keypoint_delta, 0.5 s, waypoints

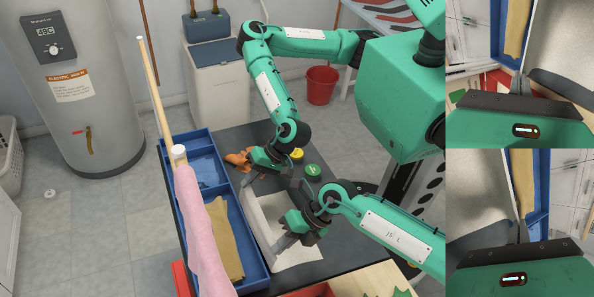R 31 808 646, -60 78 -17, -75 -62 -23, 2. L 98 805 436, -60 78 -17, 75 63 23, 2. Base. Camera 923, -3 71 70, 100 5 0

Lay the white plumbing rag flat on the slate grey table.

R590548526493495499500500501 L590550526492493499499499501 B500500500
